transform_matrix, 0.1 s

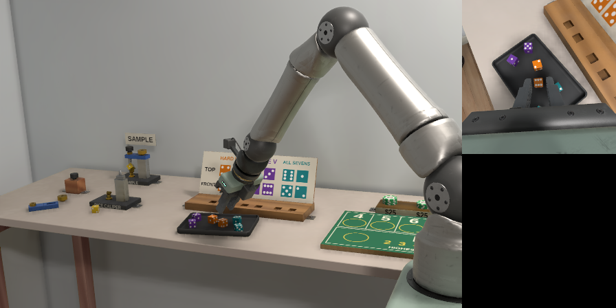R 628 -324 861, 55 -24 -80, -40 -92 0, 25. Base. Camera -42 1052 1374, 41 -88 -24, -91 -41 -5
matrix: 0.733 -0.396 0.553 0.628 -0.315 -0.918 -0.241 -0.324 0.603 0.002 -0.798 0.861; gripper: 0.025
base: 0.000 0.000 0.000

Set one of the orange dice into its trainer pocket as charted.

matrix: 0.734 -0.396 0.553 0.628 -0.314 -0.918 -0.241 -0.323 0.603 0.003 -0.798 0.858
